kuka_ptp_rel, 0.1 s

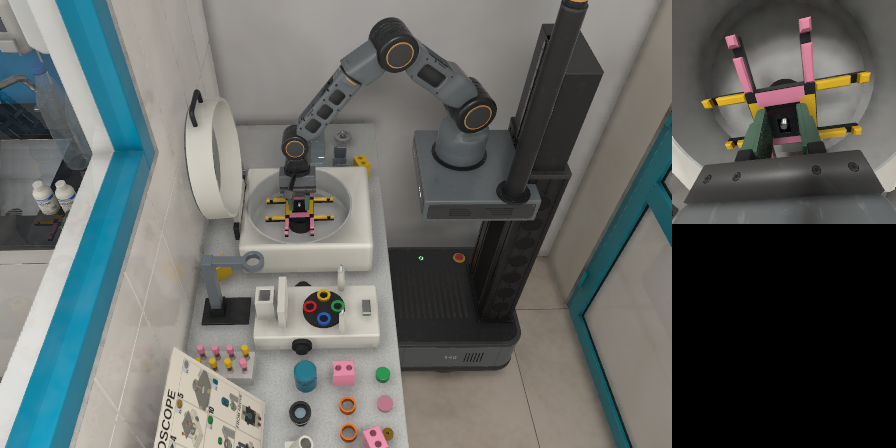R joints -15 40 99 18 39 -90, 518 163 119, -1 20 -98, 100 3 0, 32. Torso joints 557. Base. Camera 417 1229 1228, 0 -67 -75, -100 0 0

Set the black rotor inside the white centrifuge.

PTP_REL {A1 0.03, A2 0.48, A3 -0.07, A4 0.17, A5 -0.38, A6 -0.25}
GRIP(0.5)
